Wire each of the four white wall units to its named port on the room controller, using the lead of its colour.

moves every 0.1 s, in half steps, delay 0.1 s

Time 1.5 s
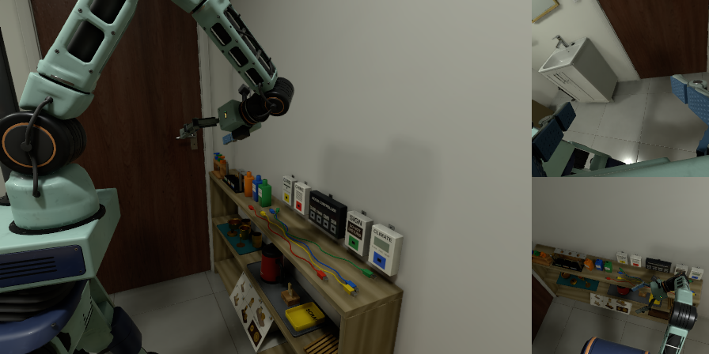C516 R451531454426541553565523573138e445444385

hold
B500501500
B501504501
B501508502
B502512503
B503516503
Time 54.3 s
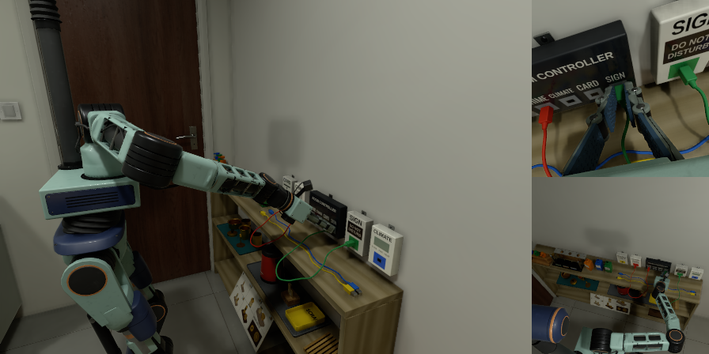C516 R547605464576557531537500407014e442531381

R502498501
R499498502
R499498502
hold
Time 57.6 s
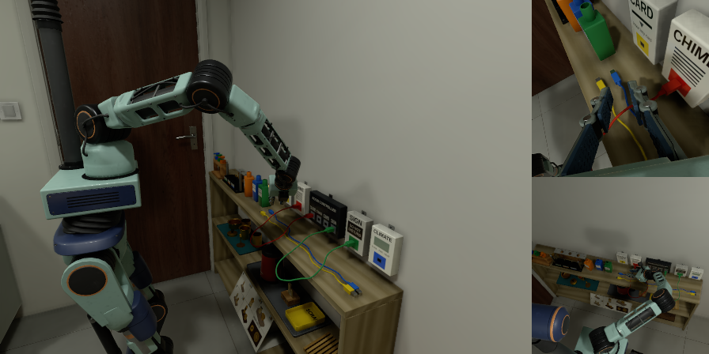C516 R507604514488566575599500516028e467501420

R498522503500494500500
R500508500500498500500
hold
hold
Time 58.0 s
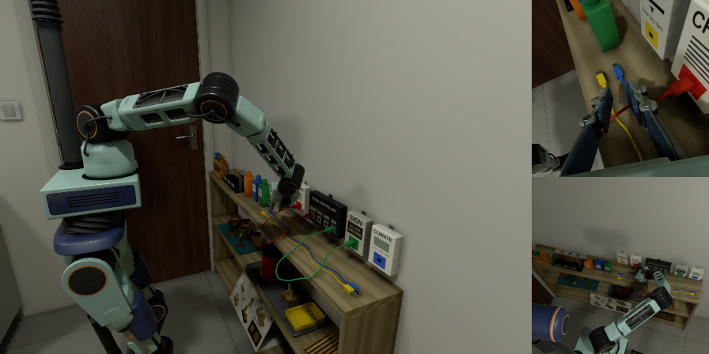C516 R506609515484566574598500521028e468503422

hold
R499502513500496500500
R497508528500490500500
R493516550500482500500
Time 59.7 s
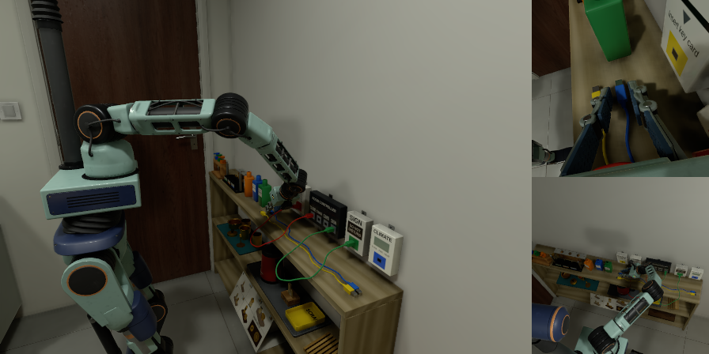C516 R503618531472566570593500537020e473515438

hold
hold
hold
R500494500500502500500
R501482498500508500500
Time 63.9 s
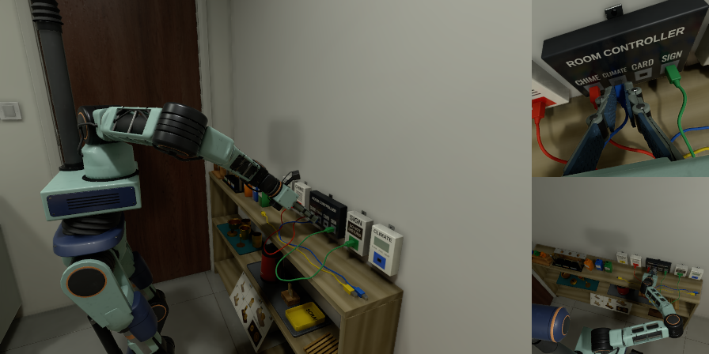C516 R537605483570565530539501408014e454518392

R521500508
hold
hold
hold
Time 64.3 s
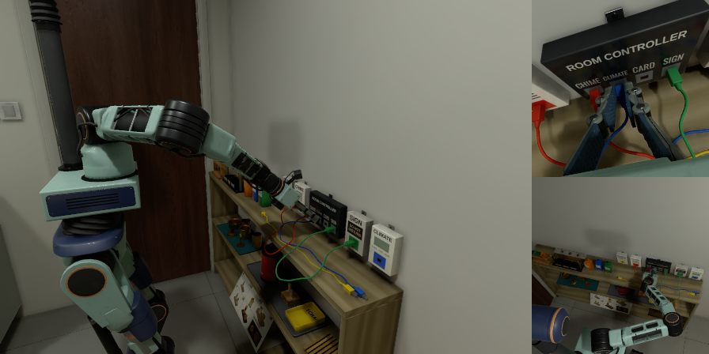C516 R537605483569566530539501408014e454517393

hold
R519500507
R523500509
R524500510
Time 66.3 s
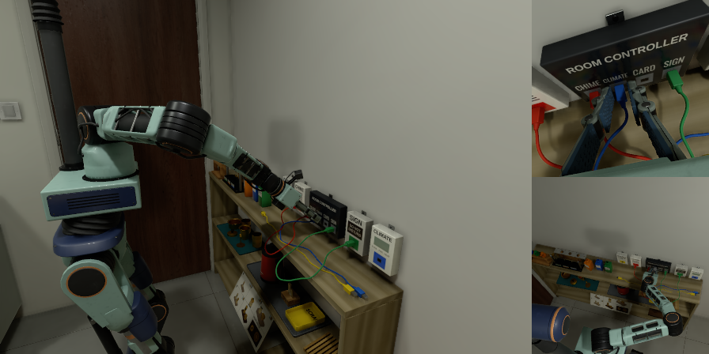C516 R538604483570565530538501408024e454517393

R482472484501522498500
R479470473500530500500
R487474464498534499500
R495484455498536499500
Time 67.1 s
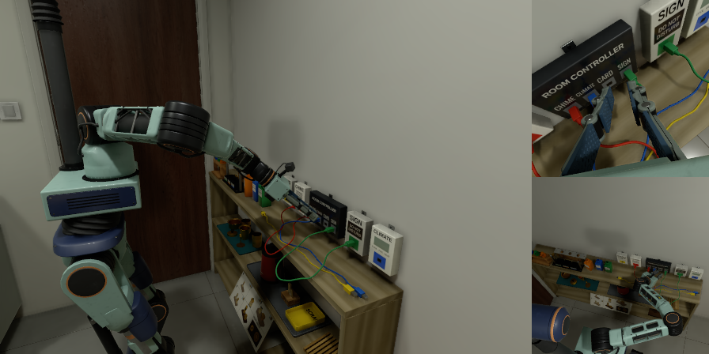C516 R535597467577564496494501400024e455519393

R509500444498536499500e508514510
R509500444499536497500e510514514
R509502444498536499500
R509498444498536499500
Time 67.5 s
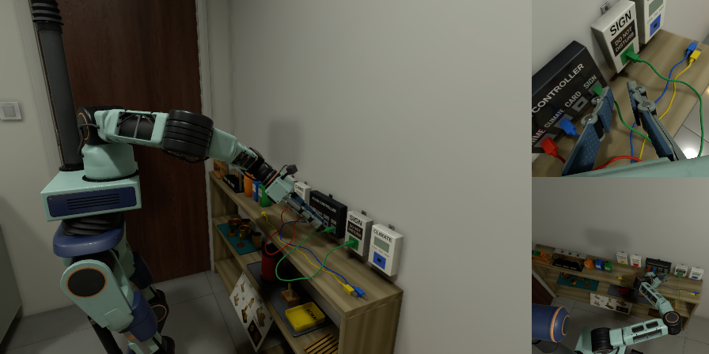C516 R537597455573564475468501405024e456522396

R509498444498536499500
R509500444500534500500
R509500444500536500500
R508500446498536499500
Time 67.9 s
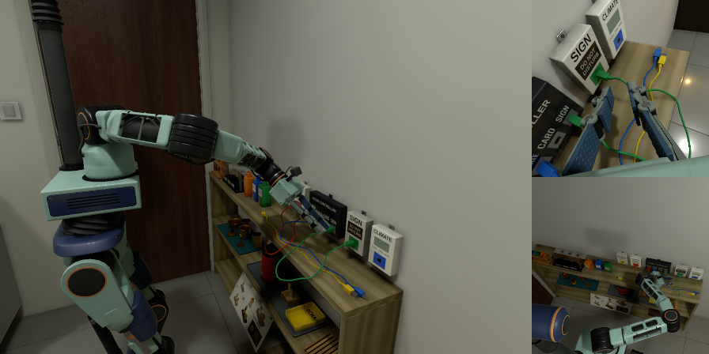C516 R539597443564564457444500417024e458524398

R507502448498536499500
R508506446498536499503
R508514453498534499500e511526521
R506524459498534499500
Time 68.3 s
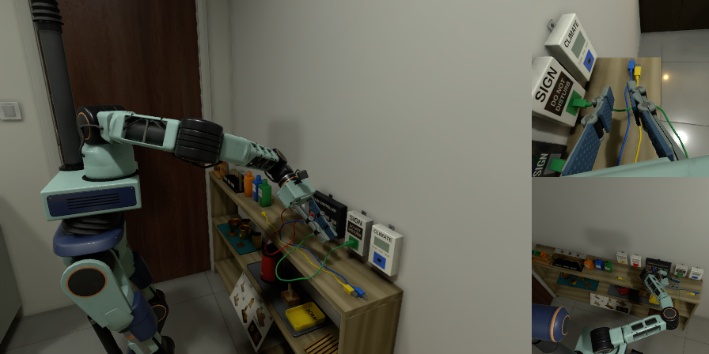C516 R541598431550563440423500436026e461528403

R505540470498532499500
R503550480498526499500
R501542491498518499500
R500528496500512500500
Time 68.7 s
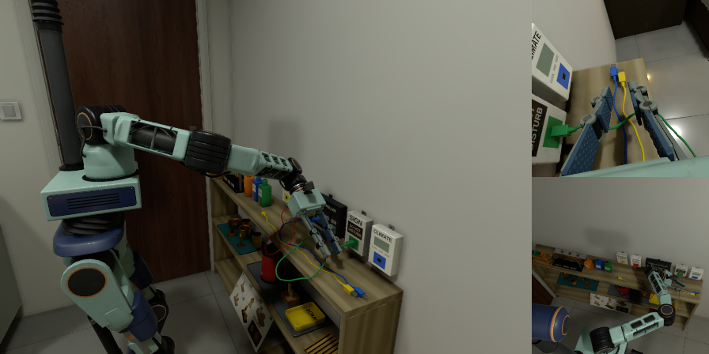C516 R542607425535562430411500455027e464535410

hold
R500504500
hold
hold
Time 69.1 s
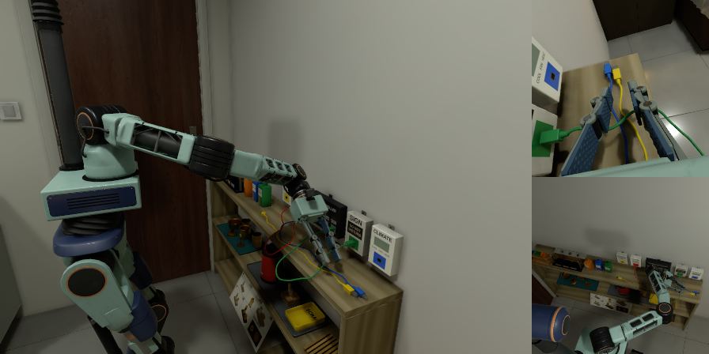C516 R542609425532563429409500458027e464536412

R507502488
R513506475
R519512458
R525518445
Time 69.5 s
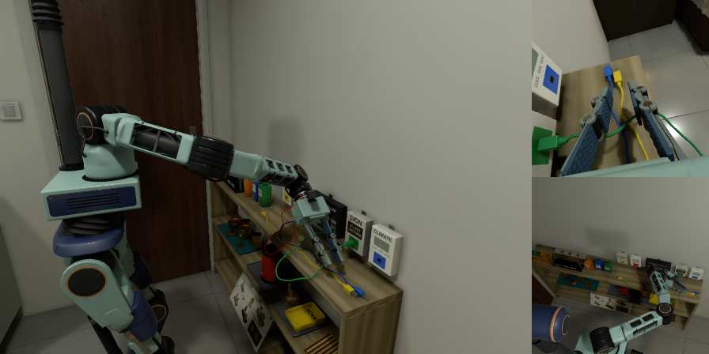C516 R544611421532563429409500458027e464537410

R523526451
R518530464
R510526480501498498500
R505518489
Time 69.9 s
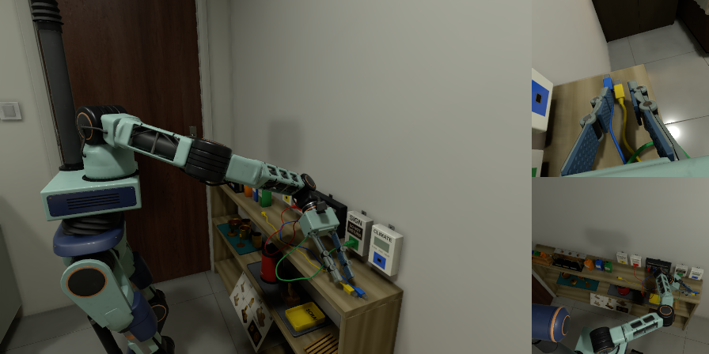C516 R548616411532563429409500458027e463539409

R501512494
hold
R502502501
R500502500500500500473
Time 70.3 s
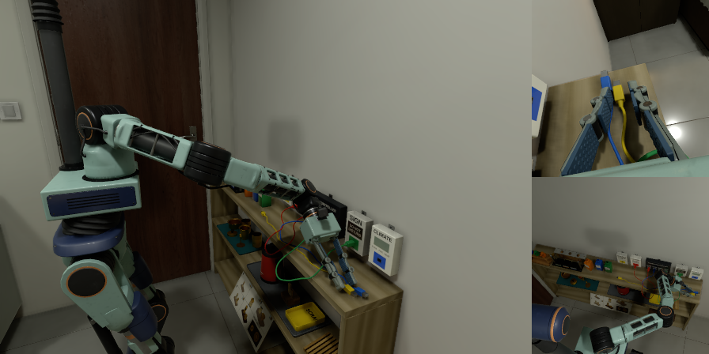C516 R549618410533563430409500458027e462540409

R500502500
hold
hold
hold
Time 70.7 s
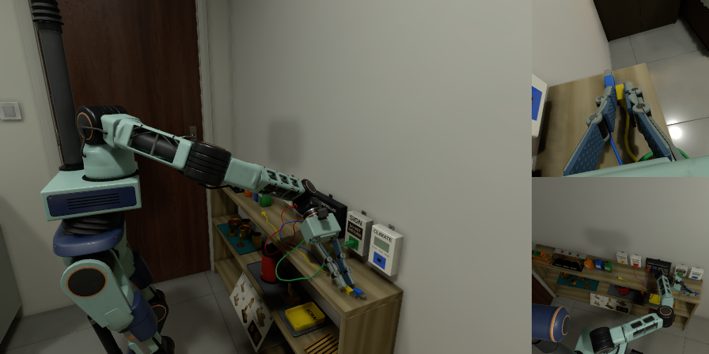C516 R549619410533563430409500458014e462540409

hold
R500498500
R500488500500494500500
R499474502500488500500e489484472
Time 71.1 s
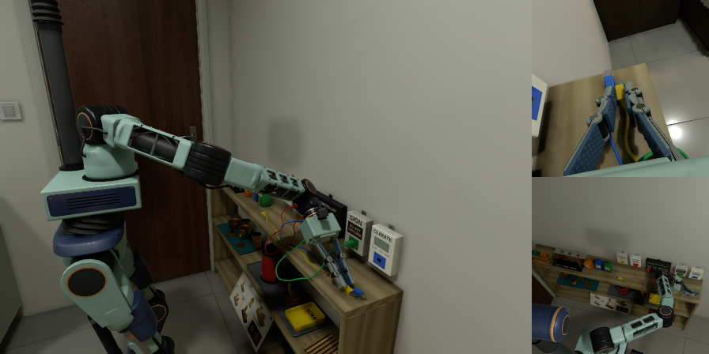C516 R549618410534563430410500456014e462539408

R500454504500480500500e483474459
R499438506500472500500
R497436512500468500500
R495442520499466502500
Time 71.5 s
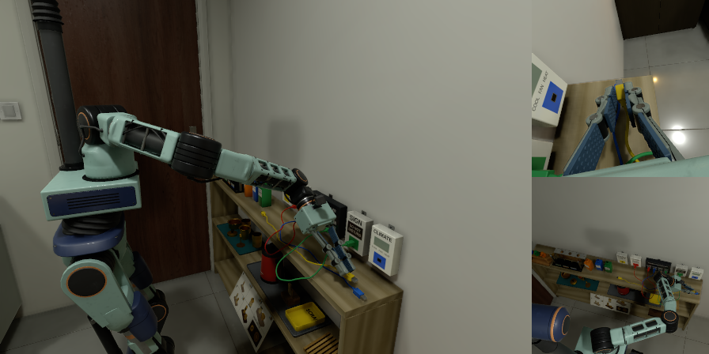C516 R548606412548562438421501439014e457530397

R493452531499466502500
R490464539502466501500
R487480548502464501500
R485490554500464500500
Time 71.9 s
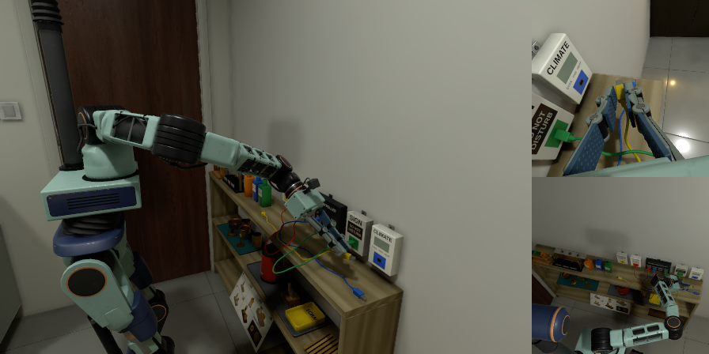C516 R546597420562563453440500420014e451522389

R485496559500464500500e480492478
R483500562500464500500
R482502564500464500500
R482502564500464500500
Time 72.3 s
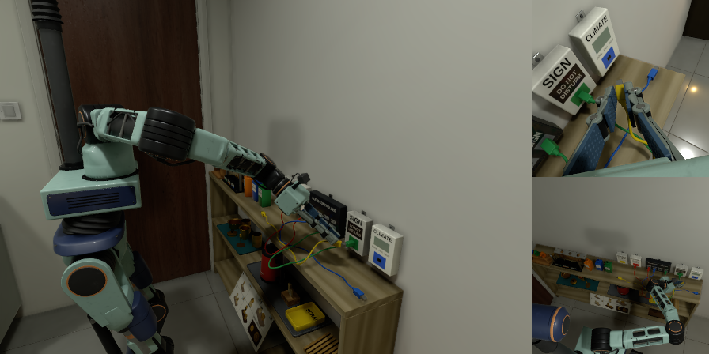C516 R542597434573562472464500407014e447519385

R482502564502464501500
R483500562502464501500
R482500564502462501500
R481500561500464500500
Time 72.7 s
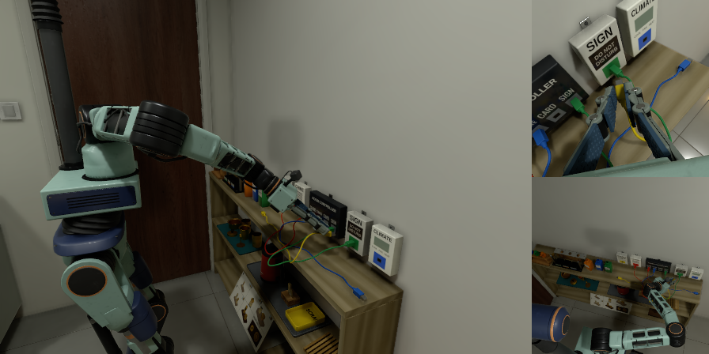C516 R538597448578562493491500400014e445516383

R481500561501464498500
R482502564503464499500
R484504563502464501500e495500497
R490510557500466500500e500500500
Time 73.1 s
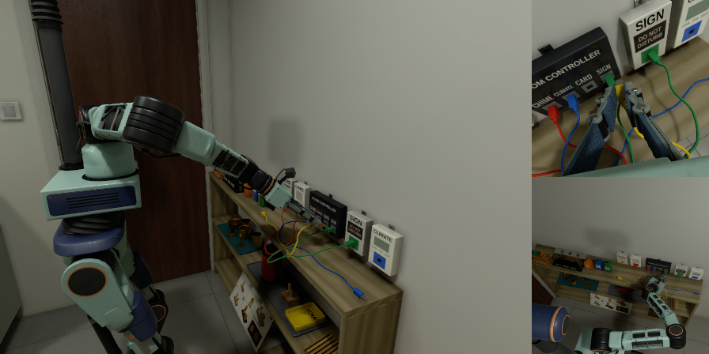C516 R534597462577562515518500402014e443515381

R503522549500466500500e503502502
R513532536500470500500
R515532521502478501500
R513522510502488501500
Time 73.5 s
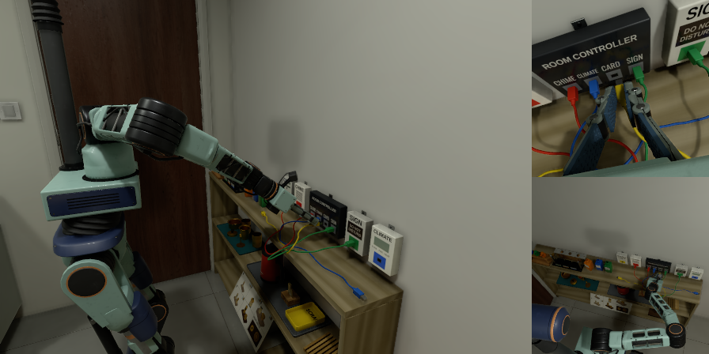C516 R535603470572562531539501408014e445517383

R507512504500496500500
hold
hold
hold
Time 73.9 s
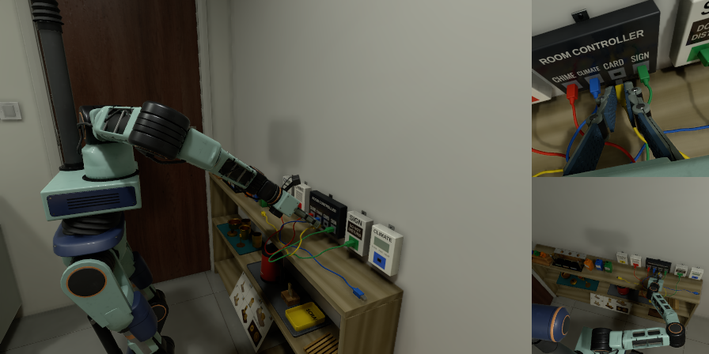C516 R536604471572562533541501409014e445518383

hold
R508498503
R515498507501498498500
R518500509
R516500508
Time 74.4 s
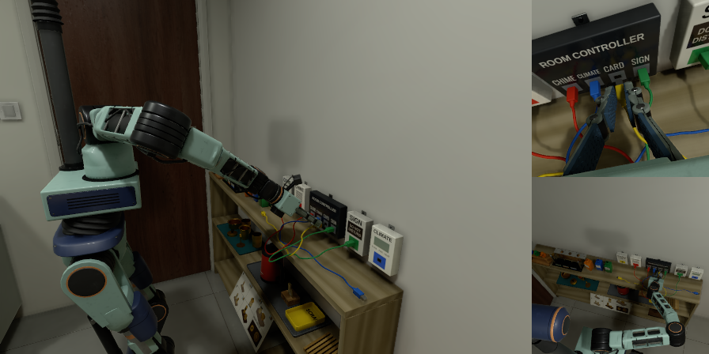C516 R538604472572561533542501409014e447518384

R516500508
R516500508
R519500507
R519500507
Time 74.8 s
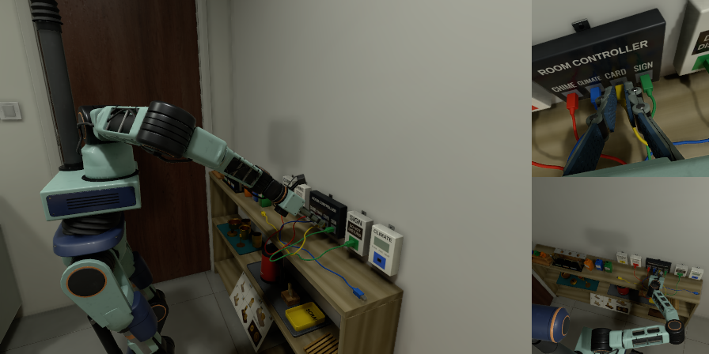C516 R541604473571561533542501409014e449517386

R519500507
hold
hold
hold
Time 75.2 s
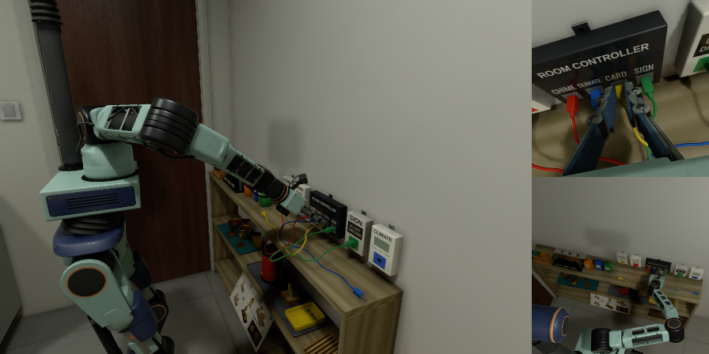C516 R542604473571562533542501409014e449517387

R516500508
R521498508
R523498509
R523498509
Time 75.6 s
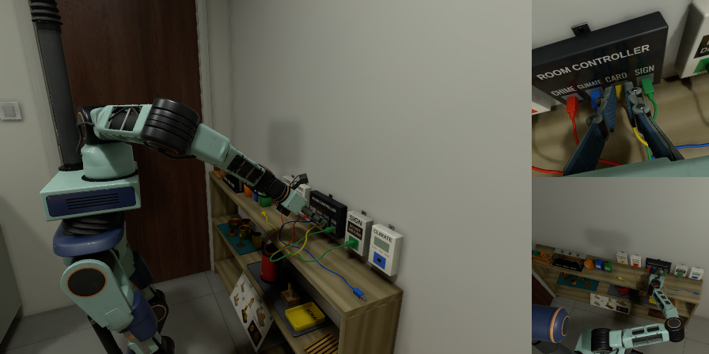C516 R542604474571562533542501409014e450516388

hold
hold
R516498505
R508498503
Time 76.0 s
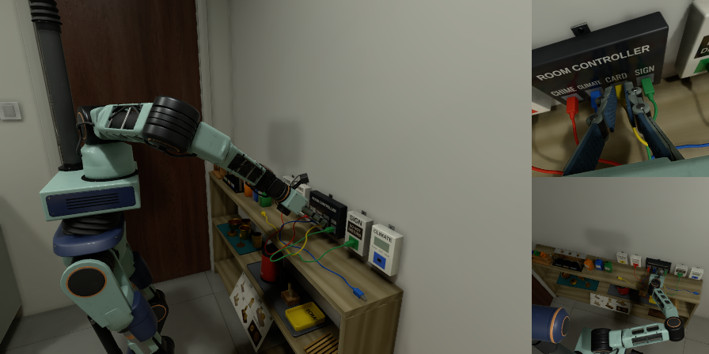C516 R542604474571563533542501409014e450516388

R504498500
R500498500
hold
hold
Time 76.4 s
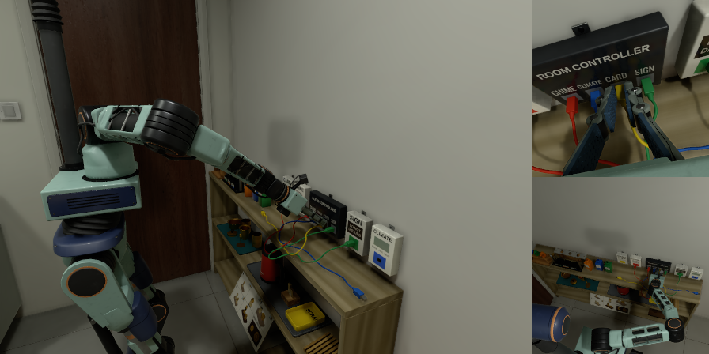C516 R542604474571561533542501409014e449517387

R500496500501500498510
hold
hold
R500502500
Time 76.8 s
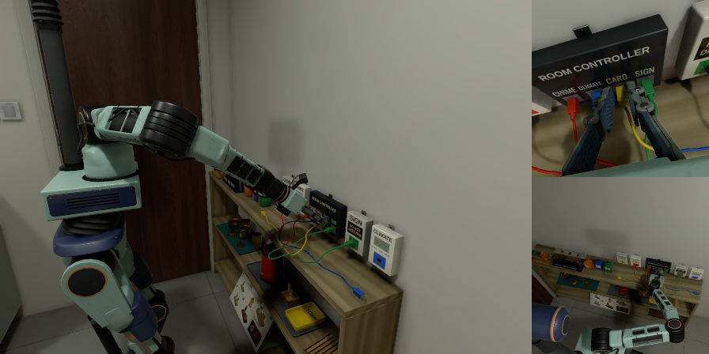C516 R542603474572561534542501409024e449518387

R498500499500502500500
R493492496500506500500
R486480492500514500500
R482472480500524500500
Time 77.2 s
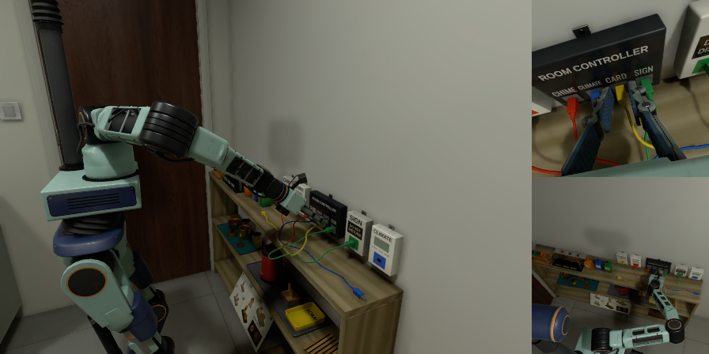C516 R541602473573561531539501408024e448517386

R480470468500532500500
R487476457500536500500
R498486447500536500500
R505496442500538500500
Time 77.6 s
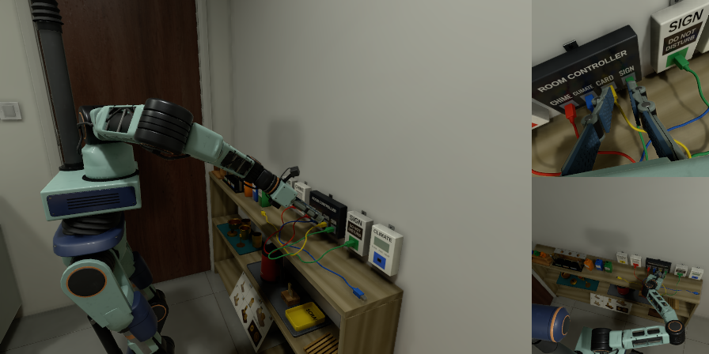C516 R538596465578561513515501401024e447517385

R507500439498538499500
R510500438497538501500
R510500438499538502500
R509500440500538500500
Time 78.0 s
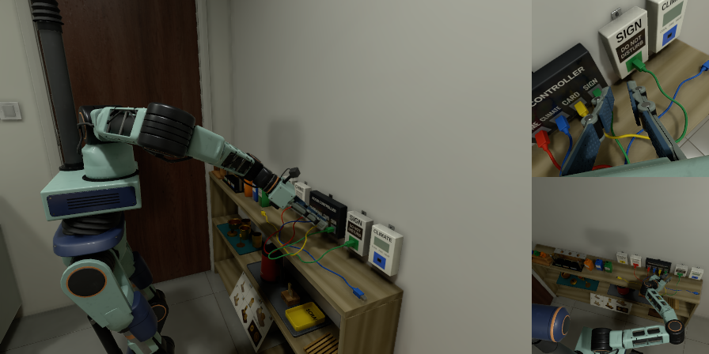C516 R540596451578561490487501401024e449519386

R508500437498538499500e511516512
R508500437498538499500e511518512
R507500439500538500500e514514516
R507502439500538500500e512516515
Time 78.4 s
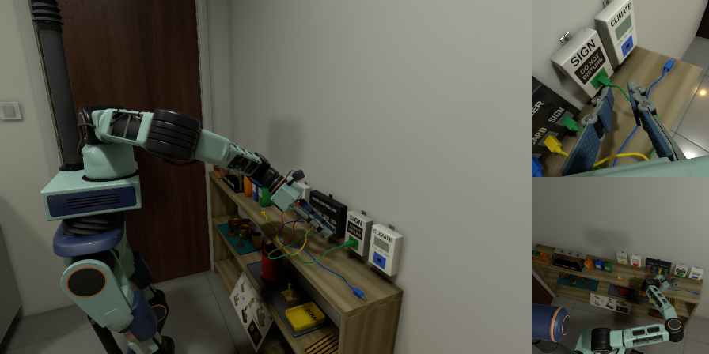C516 R541596438572561468459501409024e451522389

R509504440500538500503
R507512443500538500500
R508522449497538501500
R507538462497536501500
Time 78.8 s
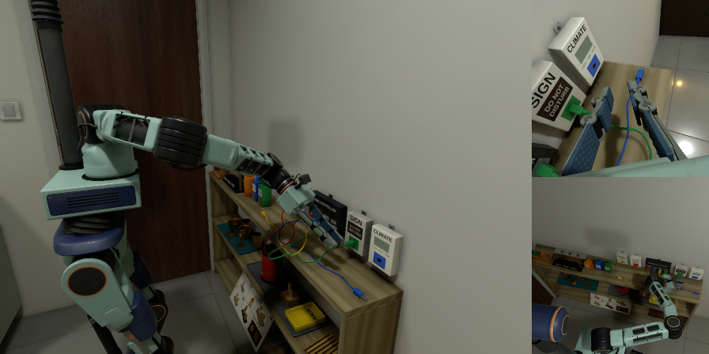C516 R543598424560562449434501425027e455526394

R505552477500530500500
R503546488500520500500
R503530495498512499500
R501514498
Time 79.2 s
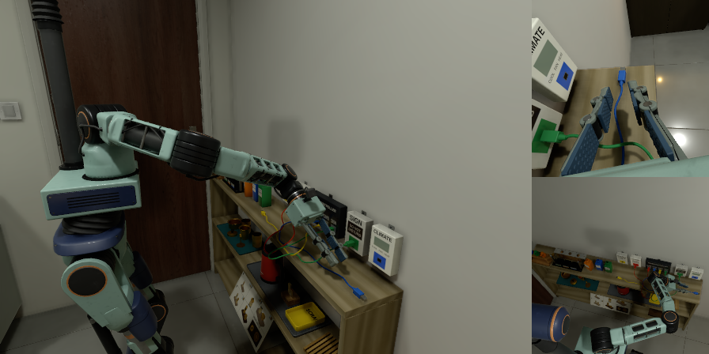C516 R545608420548562437421500439027e459534401

hold
hold
R508504491500504500500
R520508479500510500500
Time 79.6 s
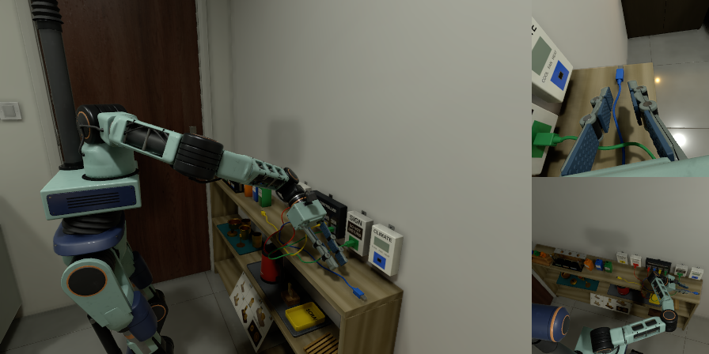C516 R545609419547561436420500441027e459534402

R534514464500516500500
R542520455500518500500
R535528458501514498500
R524532465501510498500
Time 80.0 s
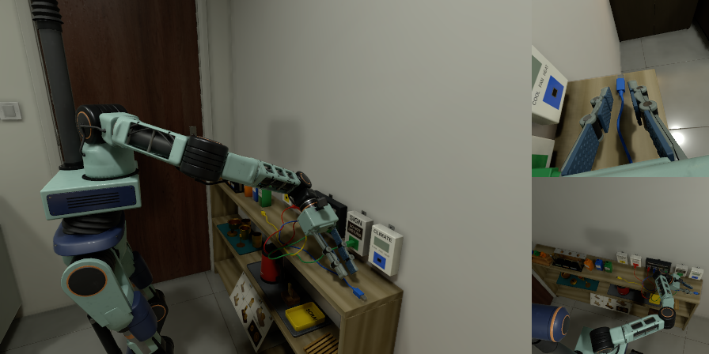C516 R552613411539561431413500451027e462538408

R514526478
R507520488
R504512493
R502506497
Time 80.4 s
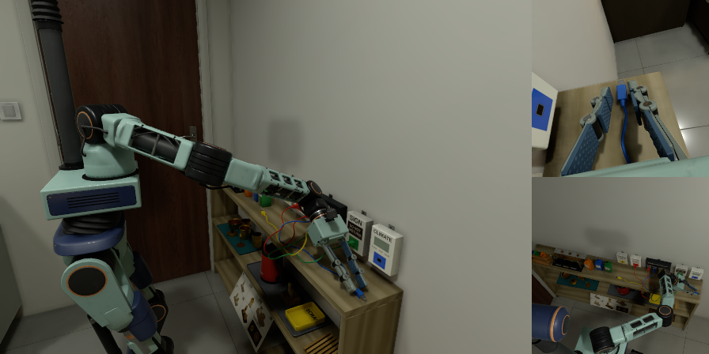C516 R555619407537561430411500454027e463541410

hold
hold
R500500500500500500472
hold
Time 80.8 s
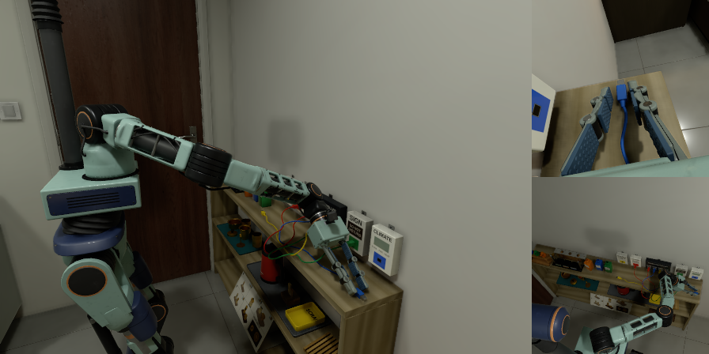C516 R555619407537561430412500453027e462541410

hold
hold
hold
hold
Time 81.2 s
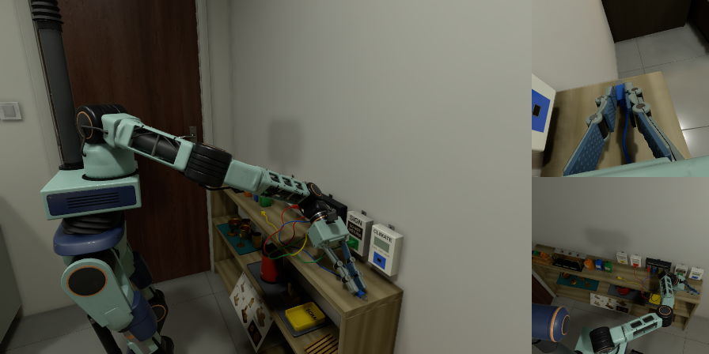C516 R555619407537561430412500453014e462541410

R500498500500498500500
R500492500500490500500
R500486500500480500500e483488459
R499478502500472500500e475480445
R500474504500468500500e470472442
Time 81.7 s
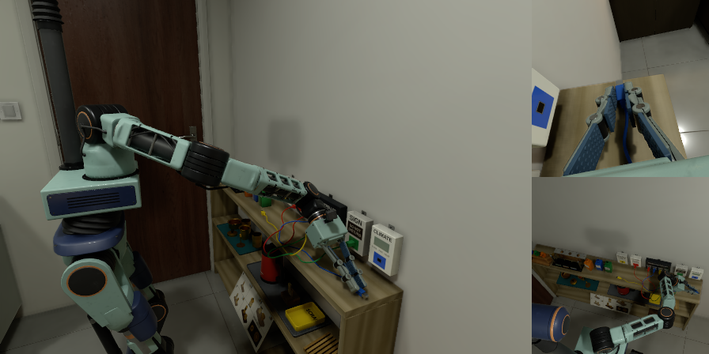C516 R555617407544561434417500444014e459538402

R500472504502466501500
R500474504502466501500
R501474503500464500500
R500474504500464500500
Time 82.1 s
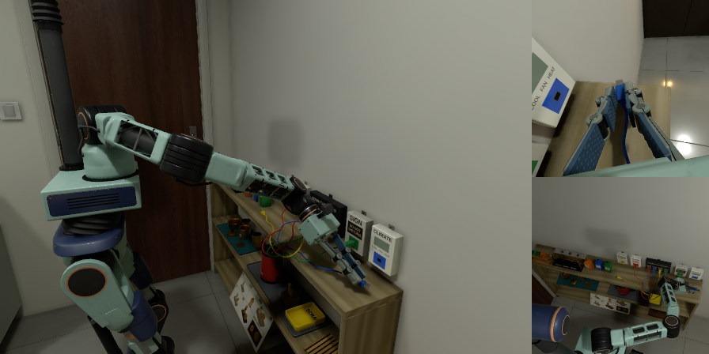C516 R555611408560561448434500424014e452530390

R500474504500466500500
R501476506502464501500
R502480504502464501500
R502480504500464500500
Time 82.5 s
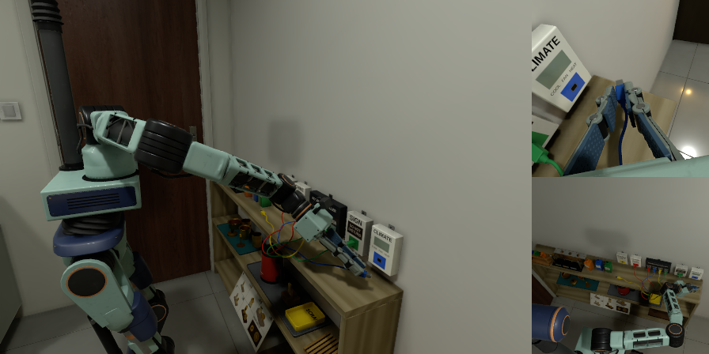C516 R555605409572561466457500410014e443523381

R501484506500466500500e463480468
R501488506500466500500
R504492505500464500500
R505496503502464501500
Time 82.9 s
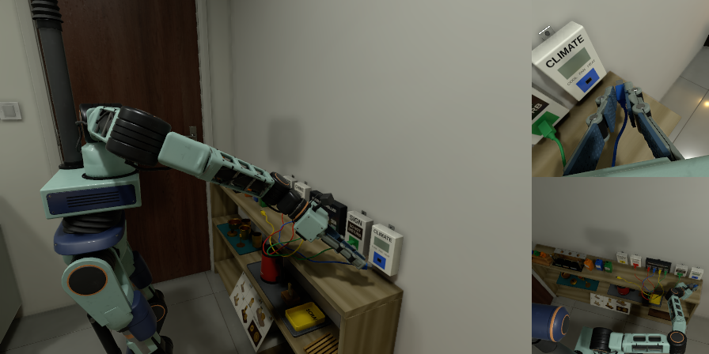C516 R555602410578561486482500402014e436518375

R507496504502464501500
R507500504500464500500
R510504506500464500500
R512508507500464500500
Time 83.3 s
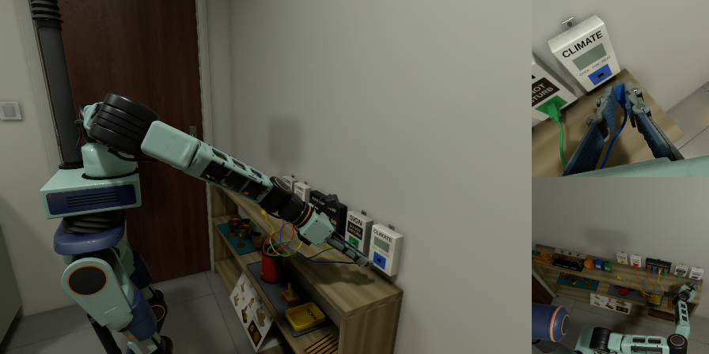C516 R557601411579561508510500400014e434512374

R517510511500466500500
R520514510502468501500
R518514509502472501500
R514510508500480500500
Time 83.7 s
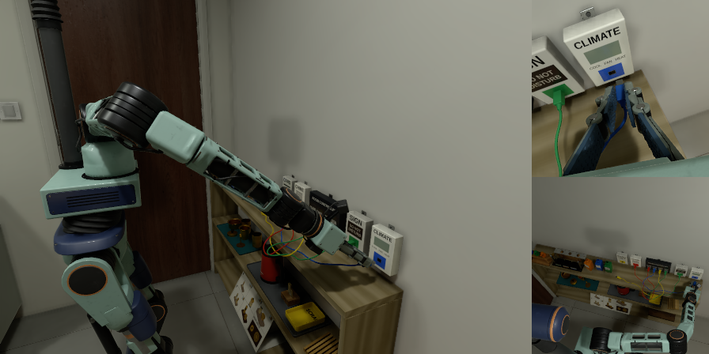C516 R561604413574561528535501406014e440510379

R507504507498490499500
hold
hold
R505500503502498501500
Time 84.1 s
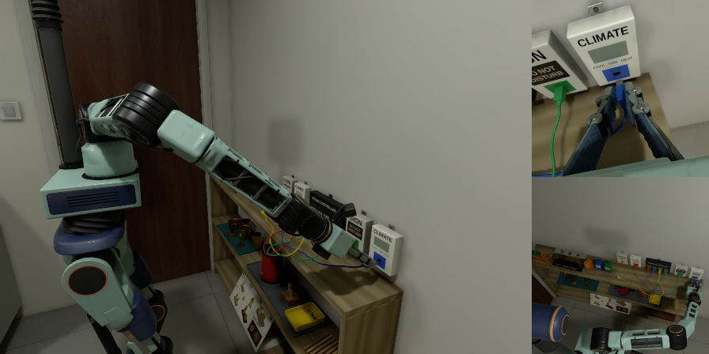C516 R562605414572561533541500409014e442510380

R515498507503496499500
R518498509501496498500
R516500508
R518500509
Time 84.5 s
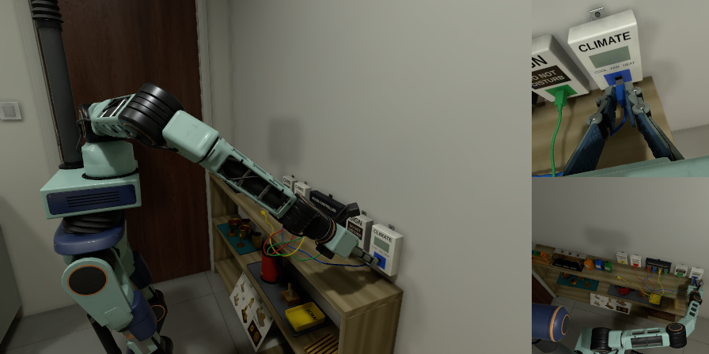C516 R565605416572560535544501410014e445511383

R519500507
R519498507
R521498508
hold
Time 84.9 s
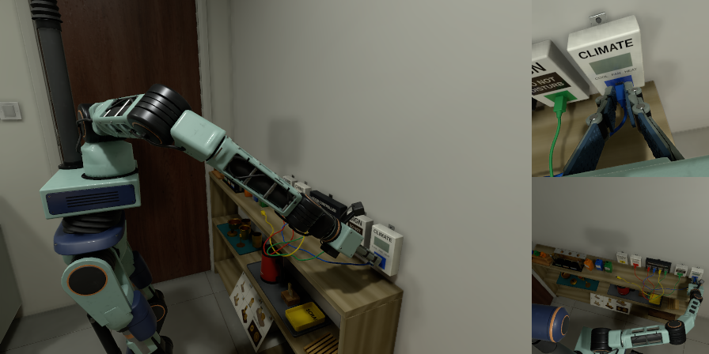C516 R567605417571561535544501410014e447510386

hold
hold
R519500507
R523498509
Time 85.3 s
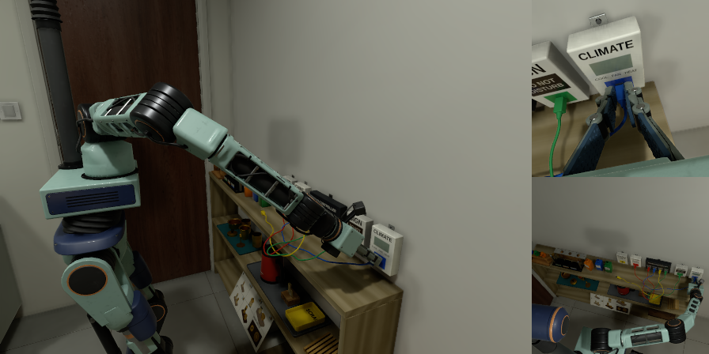C516 R568605417571561535544501410014e448510386

R524498510
R526498511
hold
hold
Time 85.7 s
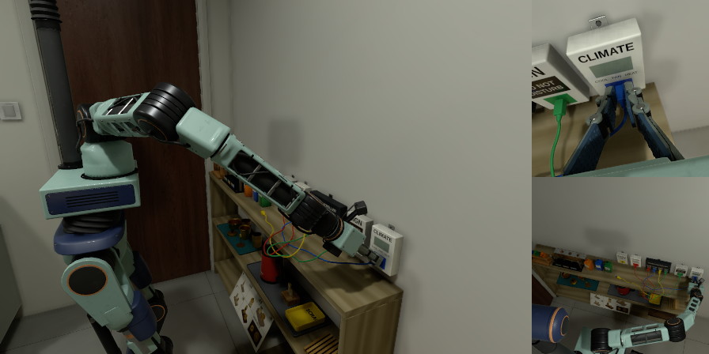C516 R568605417571561535544501410014e449510387

R515498507
R508498503
R502498501
R500498500
